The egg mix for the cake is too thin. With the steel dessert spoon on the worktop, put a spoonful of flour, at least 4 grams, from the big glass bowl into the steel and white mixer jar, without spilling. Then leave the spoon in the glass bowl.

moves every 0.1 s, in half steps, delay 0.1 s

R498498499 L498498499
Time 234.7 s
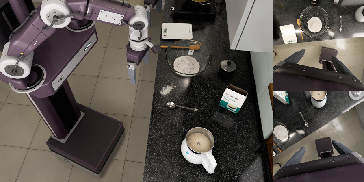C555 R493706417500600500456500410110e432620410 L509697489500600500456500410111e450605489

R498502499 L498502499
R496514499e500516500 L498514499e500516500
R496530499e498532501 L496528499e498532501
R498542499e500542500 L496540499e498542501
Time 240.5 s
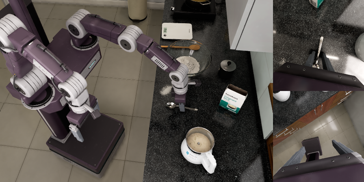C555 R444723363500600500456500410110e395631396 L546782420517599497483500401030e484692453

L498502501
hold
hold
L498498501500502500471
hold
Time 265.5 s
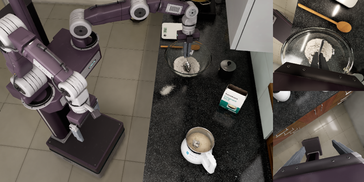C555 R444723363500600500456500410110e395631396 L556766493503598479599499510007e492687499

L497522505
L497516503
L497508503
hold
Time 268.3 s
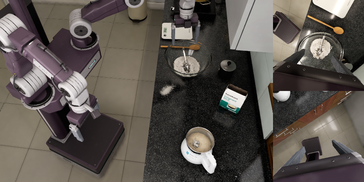C555 R444723363500600500456500410110e395631396 L551742498504598479599498510110e486670501

hold
L496496501
hold
hold
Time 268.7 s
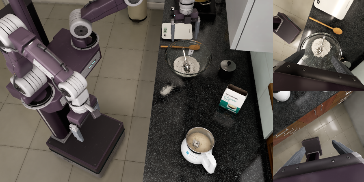C555 R444723363500600500456500410110e395631396 L551738498503598479599499510110e486669501

L498498499
hold
hold
hold
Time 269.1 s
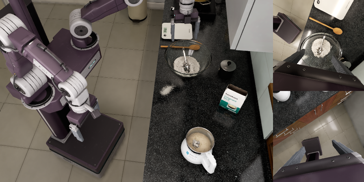C555 R444723363500600500456500410110e395631396 L551738498503598479599499510110e486669501

hold
hold
hold
hold
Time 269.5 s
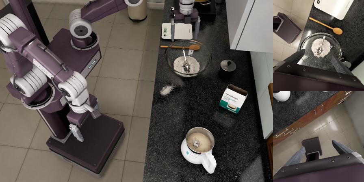C555 R444723363500600500456500410110e395631396 L551738498503598479599499510110e486669501

hold
hold
hold
hold
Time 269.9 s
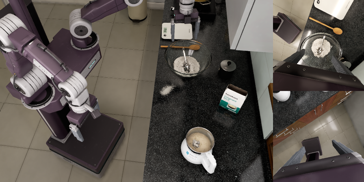C555 R444723363500600500456500410110e395631396 L551738498503598479599499510110e486669501

hold
hold
hold
hold
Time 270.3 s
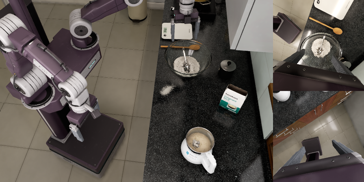C555 R444723363500600500456500410110e395631396 L551738498503598479599499510110e486669501

hold
hold
hold
hold
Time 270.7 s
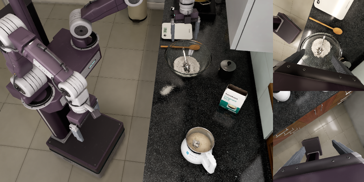C555 R444723363500600500456500410110e395631396 L551738498503598479599499510110e486669501

done
